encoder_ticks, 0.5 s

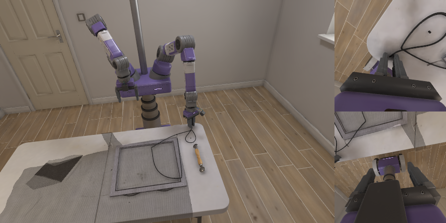R joints -18 27 0 109 -24 53 33, 421 -87 263, 0 0 -100, 0 -100 0, 94. L joints 7 52 -16 106 -20 19 -146, 430 282 19, 0 0 -100, 53 -85 0, 18. Torso joints 227. Camera 1481 95 904, -81 3 -58, 9 99 -8
1845,2350,2042,3290,1777,2651,2427,94,2129,2635,1861,3251,1819,2261,383,18,227

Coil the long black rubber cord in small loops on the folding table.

1845,2350,2042,3290,1776,2650,2427,94,2118,2599,1864,3264,1817,2286,385,18,227
